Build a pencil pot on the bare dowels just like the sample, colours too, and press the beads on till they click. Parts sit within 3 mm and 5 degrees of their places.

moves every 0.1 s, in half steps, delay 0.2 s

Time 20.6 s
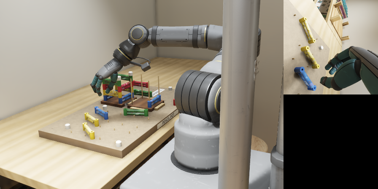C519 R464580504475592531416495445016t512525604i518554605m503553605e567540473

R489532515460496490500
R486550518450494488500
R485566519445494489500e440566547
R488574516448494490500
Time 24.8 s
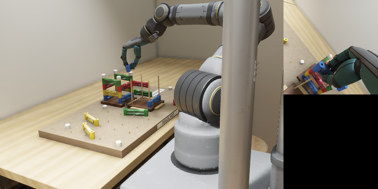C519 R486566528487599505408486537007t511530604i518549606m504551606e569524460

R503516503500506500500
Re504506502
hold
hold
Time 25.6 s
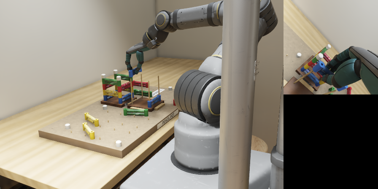C519 R489571531488599507415486551007t511530604i518549606m504551606e569522458

R500504500501512507500
R500502500501508504500
R499502498501506502500
R500500500
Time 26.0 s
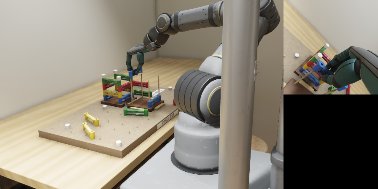C519 R489571531485599509418483555007t511530604i518549606m504551606e570520456

hold
R498500501
hold
hold
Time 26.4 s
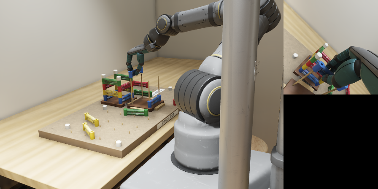C519 R489572531485598510421482558007t511530604i518549606m504551606e569519455

R498502501
R500504500500500503500
R500506500
R499508498
R497510500
R497510500
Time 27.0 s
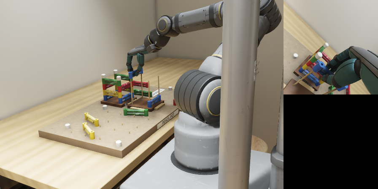C519 R489572531483598510421481558007t511530604i518549606m504551606e570520455

R498508501
hold
hold
hold
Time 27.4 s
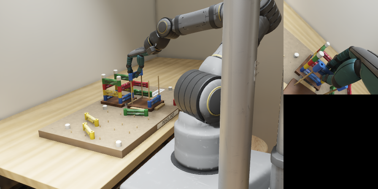C519 R489574531483598510421481558007t511530604i518549606m504551606e570520455

R498522501
R498548501
R497572500
R499582498
R499584498
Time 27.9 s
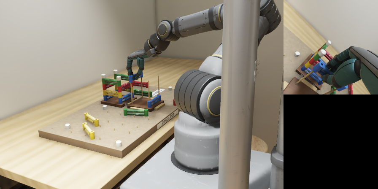C519 R489577531483598510421481558007t511530604i518549606m504551606e570521456

R500580500
R497562500
R498544501
R497522500
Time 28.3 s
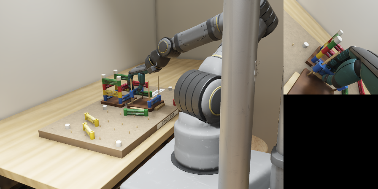C519 R489591531483598510421481558007t511530604i518549606m504551606e569524460

hold
R497502500
hold
hold
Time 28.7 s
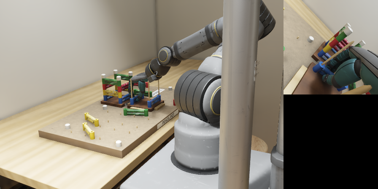C519 R489597531483598510421481558007t511530604i518549606m504551606e569525461

Rt500501500i500498499m500499499
Rt500501500i500500501m500500501
Rt500499500i500501500m500501500
Rt500499500i500502500m500502500
Rt500498499i500503499m500503499
Rt500497500i500503500m500503500
R500500500i500503500
Rt501499500i500503500m500501500
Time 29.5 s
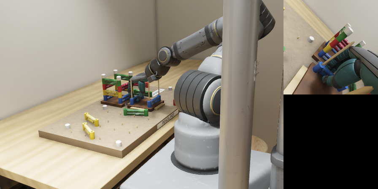C519 R489597531483598510421481558012t511528604i518551606m504553606e569525462

Ri500501499
Rt502499500m500499499
Ri499500500
Ri499500500
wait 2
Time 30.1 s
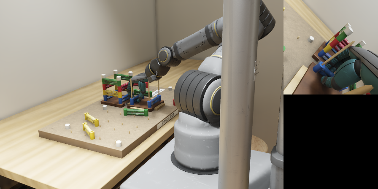C519 R489597531483598510421481558016t512525604i518554605m504554605e569525461

R498472501
R498440501
R498400501
R499380498499504498500e504470465
R489376491496518498500
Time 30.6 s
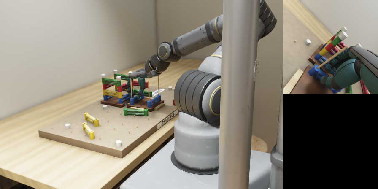C519 R489591531483598510421481558016t513525604i517554605m504554605e569524460

R479388479492536499500
R467414468490552501500
R461442462489562502500
R457464460489566502500
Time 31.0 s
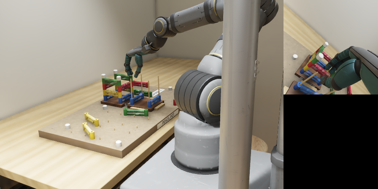C519 R487571529485598509429483568016t513525604i517554605m504554605e566515453

R455476457487568503500
R452488452486568505500
R449500449487568506500e416478446
R447508446487568506500e446492475
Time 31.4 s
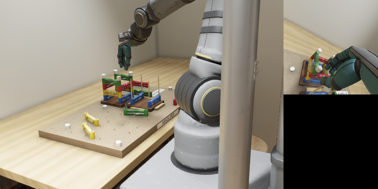C519 R480563522487599508460487591016t513525604i517554605m504554605e545498436

R445508447491568508500e460496490
R445510447492570509500e454498496
R447516446492570512500
R448522447492570512500
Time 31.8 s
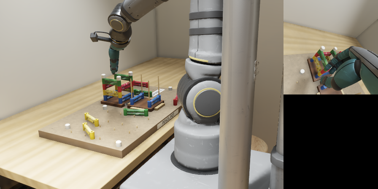C519 R471565512486599506499494600016t513525604i517554605m504554605e533495430

R451526447493568514500
R453528453495568512500e402514461
R458530455496568514500
R462532459498568513500
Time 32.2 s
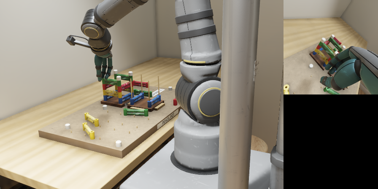C519 R463569503482598509539499592016t513525604i517554605m504554605e521495428

R467536465499566511500
R475538474499556511500
R481536482499544508500
R491528489500528506500e468518496
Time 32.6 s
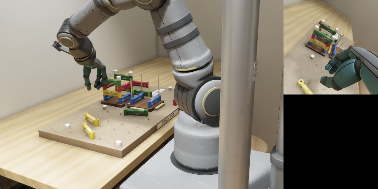C519 R457573497480597515569503573016t513525604i517554605m504554605e504500420

R496522495
R497514500
R500506500500502500500
hold
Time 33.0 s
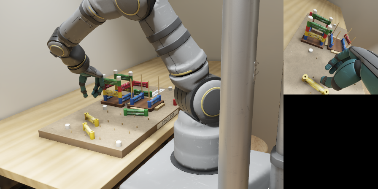C519 R454579495479596519582506557016t513525604i517554605m504554605e497504419

hold
R500500503
hold
hold
hold
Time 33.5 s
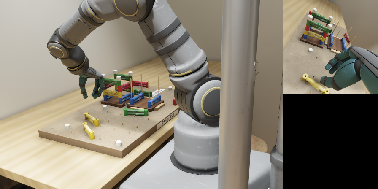C519 R454580495480596520583506556016t513525604i517554605m504554605e496504419

hold
R501500502
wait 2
R498506504498500491500
R494516505494500478500e450534491
R487536509491502463500e411568490
R481556512490502453500e391598494
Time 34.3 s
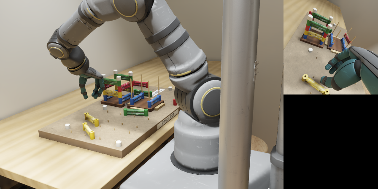C519 R454580495482596519583504556016t513525604i517554605m504554605e495504419

R481572512492504451500e394614503
R485580510491502457500e412614506
R492568507495502473500e441584506
R498552504497500487500
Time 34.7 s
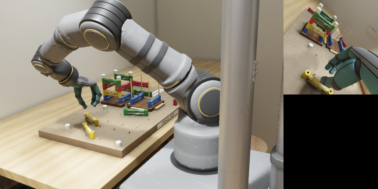C519 R452590496508599514582485555016t513525604i517554605m504554605e479518418

R501532502
R500520500
R500510500
hold
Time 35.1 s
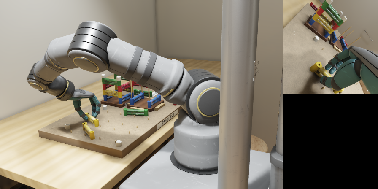C519 R452599497517598512581479555016t513525604i517554605m504554605e472530419

hold
R501500502
hold
Rt501505500i500496500m500495500
Rt501506500
Ri500496500
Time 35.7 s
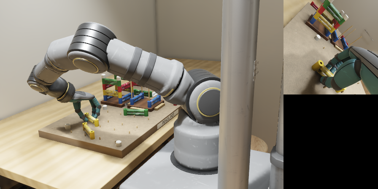C519 R452600497517598512581479555016t513525604i517554605m504554605e471530419

Ri500496500
Rt500505500i500496500m500497500
Rt500507500i501496500
Rt500508499i501495499m500496499
Rt500510497i500493498m500496498
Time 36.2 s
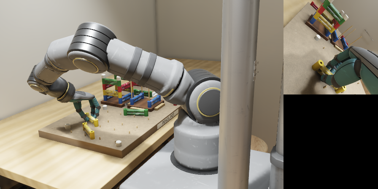C519 R452600497517598512581479555009t513529605i518550606m503550606e471530419

Rt499508497i499492497m500495497
Rt498505498
hold
hold
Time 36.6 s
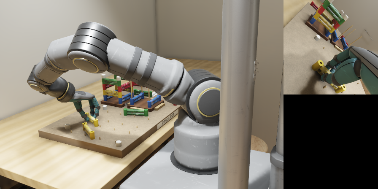C519 R452599497517598512581479555007t513530605i519549606m503549606e471530419

R503472503
R508444506504496502500
R529414517519488510500
R552404529534480518500e559426437
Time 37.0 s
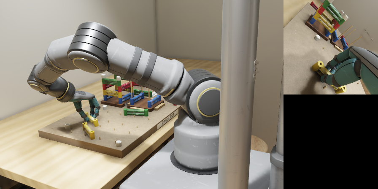C519 R452599497517598512581479555007t512528605i518547605m503548605e471530419

R577408542541472525500e575420431
R594418553538468525500e582426442
R606432564526468520500e579434468
R610442571511470512500
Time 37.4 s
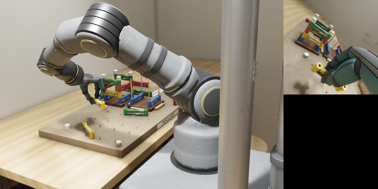C519 R457585500509596525578478558007t511527605i518547605m503548605e480519410

R611454575490470498500
R607464576475472487500
R591476567463474476500
R567486553462478472500
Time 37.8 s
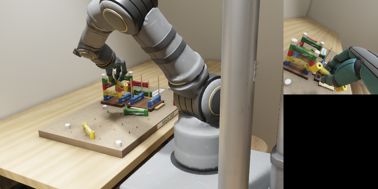C519 R474573511492592538569478569007t511527605i518547605m503548605e493507408

R540494534469484477500
R523500520480490483500
R511504512489496491500
R505508506495498494500
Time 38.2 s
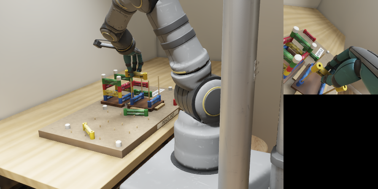C519 R490570522501599515554486583007t511527605i518546605m503548605e503500422

hold
R501504502
hold
hold
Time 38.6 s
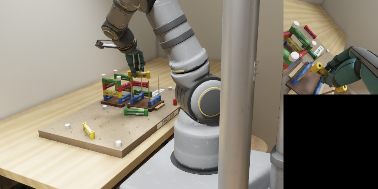C519 R491571523506599510551488585007t511527605i518546605m503548605e502501425

hold
R501500504491506508500
R502500506485512516500
R504500507485512516500
R501502504
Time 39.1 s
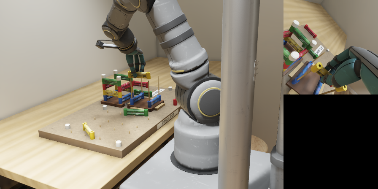C519 R491571523505599510552489585007t511527605i518546605m503548605e502501425

hold
R500504500
R500504500
R500506500
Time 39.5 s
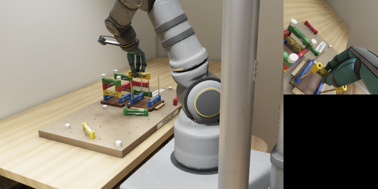C519 R492571523498600503557499582007t511527605i518546605m503548605e503500428

R498508501
R498510501
R501508502
hold
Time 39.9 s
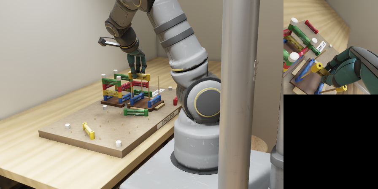C519 R492572523498600503557499582007t511527605i518546605m503548605e503500428

R501502502
hold
hold
R500518500
R500538500e487508506
